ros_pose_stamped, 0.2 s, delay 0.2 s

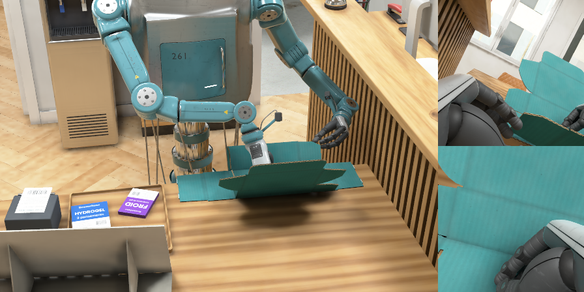R 435 191 816, -5 45 -89, 95 -25 -18, 0, tips 15 43 123, 22 49 125, 4 44 120. L 274 374 838, 40 -89 -24, -91 -34 -24, 21, tips 15 -28 125, 21 -64 126, 4 -64 126. Base. Camera 1988 -226 1913, -84 14 -52, 17 99 -1
right_pose: {position: {x: 0.4353, y: 0.1911, z: 0.8157}, orientation: {x: -0.783, y: -0.577, z: -0.115, w: 0.203}}
right_gripper: {position: 0.0000}
right_thumb: {thumb_x: 0.0149, thumb_y: 0.0433, thumb_z: 0.1231}
right_index: {index_x: 0.0216, index_y: 0.0489, index_z: 0.1248}
right_middle: {middle_x: 0.0044, middle_y: 0.0436, middle_z: 0.1204}
left_pose: {position: {x: 0.2742, y: 0.3739, z: 0.8375}, orientation: {x: 0.603, y: -0.507, z: 0.554, w: 0.268}}
left_gripper: {position: 0.0214}
left_thumb: {thumb_x: 0.0152, thumb_y: -0.0280, thumb_z: 0.1248}
left_index: {index_x: 0.0210, index_y: -0.0643, index_z: 0.1256}
left_middle: {middle_x: 0.0040, middle_y: -0.0644, middle_z: 0.1255}
base: {forward: 0.0000, left: 0.0000, turn_left: 0.000}

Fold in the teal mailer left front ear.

right_pose: {position: {x: 0.4313, y: 0.1904, z: 0.8056}, orientation: {x: -0.785, y: -0.575, z: -0.111, w: 0.203}}
right_thumb: {thumb_x: 0.0195, thumb_y: 0.0720, thumb_z: 0.1080}
right_index: {index_x: 0.0185, index_y: 0.0301, index_z: 0.1144}
right_middle: {middle_x: 0.0047, middle_y: 0.0400, middle_z: 0.1196}
left_pose: {position: {x: 0.2664, y: 0.3356, z: 0.8378}, orientation: {x: 0.603, y: -0.507, z: 0.554, w: 0.270}}
left_gripper: {position: 0.0181}
left_thumb: {thumb_x: 0.0152, thumb_y: -0.0300, thumb_z: 0.1248}
left_index: {index_x: 0.0211, index_y: -0.0633, index_z: 0.1256}
left_middle: {middle_x: 0.0040, middle_y: -0.0634, middle_z: 0.1255}
base: {forward: -0.0001, left: 0.0001, turn_left: 0.000}
